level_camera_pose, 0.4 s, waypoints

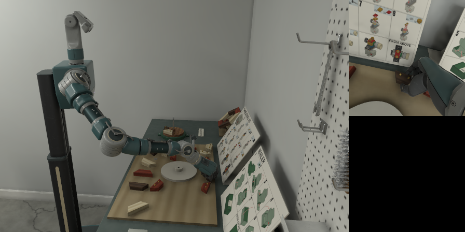R 171 757 1196, 12 92 36, 96 0 -29, 16, tips 15 25 124, 15 69 125, 6 43 74, -10 40 66, -22 39 59. Base. Camera 1648, 0 35 94, 100 0 0
R543689549512592536596500471016t500500500i500500500m500500500r500500500l500500500 B500500500

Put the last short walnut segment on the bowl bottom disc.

R543689549512592536596499471000t501510498i501491498m500500498r500500498l500500499
